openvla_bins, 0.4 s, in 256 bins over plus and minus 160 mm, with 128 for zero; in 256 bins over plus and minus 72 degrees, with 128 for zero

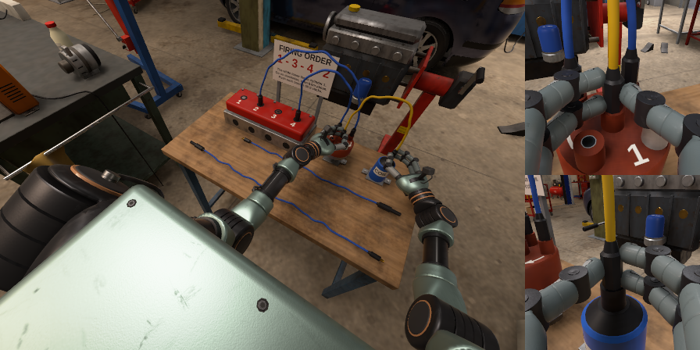R 451 -66 722, -13 -81 57, 99 -11 6, 10, tips 0 -14 144, 12 13 146, -12 13 146. L 290 -149 777, 78 -42 46, 60 68 -41, 9, tips 0 14 144, 12 -13 146, -12 -11 146. Base. Camera 696, 0 -57 -82

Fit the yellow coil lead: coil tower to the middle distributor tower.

129 120 118 128 128 128 0 128 128 128 128 128 128 128 128 128 128 120 118 128 128 128 0 128 128 128 128 128 128 128 128 128 128 128 128
